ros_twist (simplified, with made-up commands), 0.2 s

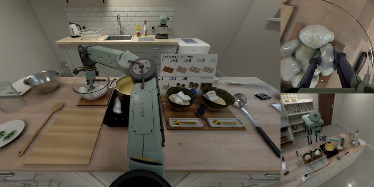R 792 327 48, 3 24 -97, 90 42 13, 31. Base. Head 0 40. Camera 241 0 458, 77 0 -64, 0 -100 0

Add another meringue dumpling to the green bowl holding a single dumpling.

twist: {linear: {x: -0.002, y: -0.008, z: 0.073}, angular: {x: 0.00, y: 0.01, z: 0.00}}
gripper: {position: 0.022}
cmd_vel: {linear: {x: 0.000, y: 0.000}, angular: {z: 0.00}}
head: {pan: 0.00, tilt: 0.00}
